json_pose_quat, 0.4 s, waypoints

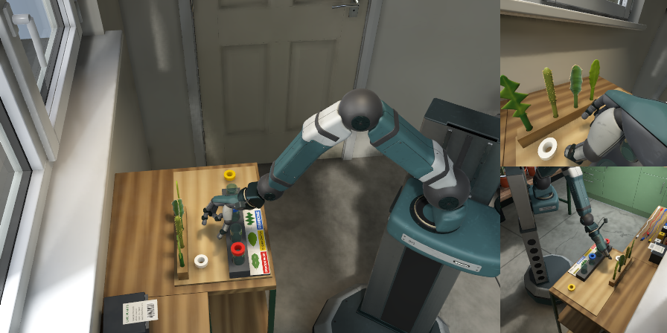R 327 -554 101, 58 -13 -80, -31 -95 -7, 37, tips 15 11 125, 15 82 126, 7 44 74. Base. Camera 1089 19 1358, -60 -35 -72, -50 87 0
{"arm": {"position": [0.327, -0.554, 0.101], "rotation": [0.014, 0.936, -0.162, 0.314], "gripper": 0.037, "thumb": [0.015, 0.011, 0.125], "index": [0.015, 0.082, 0.126], "middle": [0.007, 0.044, 0.074]}, "base": [0.000, 0.000, 0.000]}

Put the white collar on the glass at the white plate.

{"arm": {"position": [0.375, -0.549, 0.068], "rotation": [-0.006, 0.944, -0.129, 0.303], "thumb": [0.015, 0.011, 0.124], "middle": [0.007, 0.043, 0.073]}}
